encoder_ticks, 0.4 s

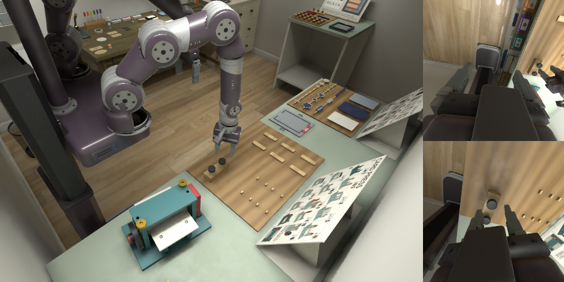R joints 25 43 21 110 -1 6 -54, 357 -329 956, -1 0 -100, 50 -87 0, 48. L joints -33 14 41 74 0 52 33, 413 -42 1147, 0 0 -100, 0 -100 0, 94. Torso joints 870. Base. Camera -198 -769 1679, 53 49 -69, 71 -70 5
2335,2541,2285,3303,2038,2113,1431,48,1671,2202,2511,2893,2047,2635,2426,94,870,0,0,2048

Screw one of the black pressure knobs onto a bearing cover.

2333,2533,2290,3314,2037,2105,1429,48,1670,2203,2510,2892,2047,2635,2426,94,870,0,0,2048
